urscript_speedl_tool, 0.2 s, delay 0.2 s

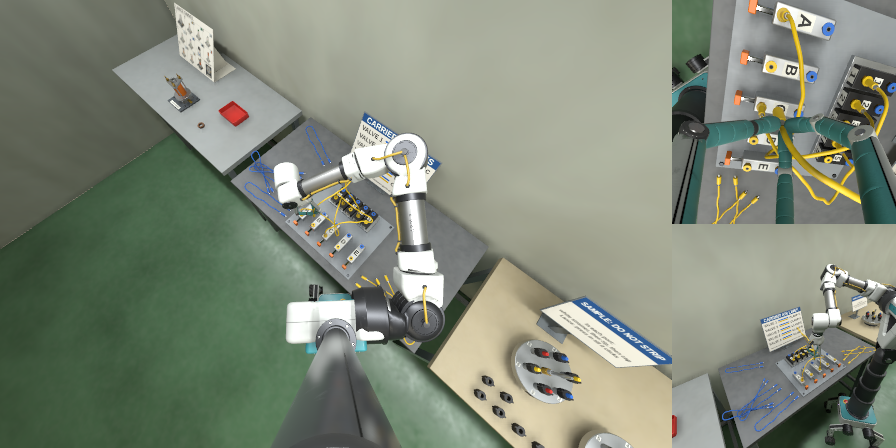R -97 911 407, 21 98 3, 83 -19 53, 2, tips 0 -10 199, 5 4 199, -4 4 199. Base. Head -2 69. Camera 1143, 0 93 36, 100 0 0

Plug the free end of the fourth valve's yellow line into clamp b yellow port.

speedl(in_tool([0.008, -0.023, 0.129, 0.00, -0.03, 0.01]), a=5)
rq_move(225)
set_thumb([0.000, 0.000, 0.000])
set_index([0.000, 0.000, 0.000])
set_middle([0.000, 0.000, 0.000])
set_base([0.000, 0.000, 0.00])
set_head([0.00, 0.00])
